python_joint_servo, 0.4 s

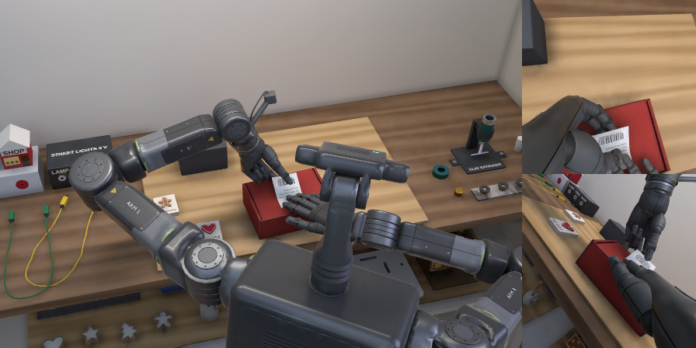R joints 85 20 -79 128 -138 60 -135, 372 127 844, 14 29 -95, 40 86 32, 30, tips 55 104 74, 27 144 97, 4 155 101, -18 145 97, -40 123 85. L joints 110 75 -81 121 -81 78 -68, 451 231 922, -2 -76 -64, -55 -53 64, 19, tips 15 -31 124, 23 -68 124, 6 -63 126, -10 -40 61, -22 -40 56. Torso joints 152. Base. Camera -619 -180 1986, 68 30 -67, 40 -91 0
right.servo_j([1.482, 0.356, -1.386, 2.225, -2.401, 1.050, -2.352])
right.gripper.move(0.030)
right.move_thumb(0.055, 0.104, 0.074)
right.move_index(0.027, 0.144, 0.097)
right.move_middle(0.004, 0.155, 0.101)
right.move_ring(-0.018, 0.145, 0.097)
right.move_little(-0.040, 0.123, 0.085)
left.servo_j([1.925, 1.305, -1.412, 2.119, -1.422, 1.360, -1.182])
left.gripper.move(0.019)
left.move_thumb(0.015, -0.031, 0.124)
left.move_index(0.023, -0.068, 0.124)
left.move_middle(0.006, -0.063, 0.126)
left.move_ring(-0.010, -0.040, 0.061)
left.move_little(-0.022, -0.040, 0.056)
torso.move(0.152)
base.move(0.000, 0.000, 0.000)

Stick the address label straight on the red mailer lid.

right.servo_j([1.486, 0.354, -1.390, 2.220, -2.385, 1.055, -2.356])
right.gripper.move(0.027)
right.move_index(0.027, 0.143, 0.098)
right.move_middle(0.005, 0.148, 0.107)
right.move_ring(-0.018, 0.144, 0.098)
left.servo_j([1.922, 1.303, -1.407, 2.073, -1.415, 1.367, -1.225])
left.gripper.move(0.016)
left.move_thumb(0.015, -0.032, 0.124)
left.move_index(0.023, -0.062, 0.126)
left.move_middle(0.006, -0.062, 0.125)
left.move_ring(-0.010, -0.041, 0.064)
left.move_little(-0.022, -0.040, 0.059)
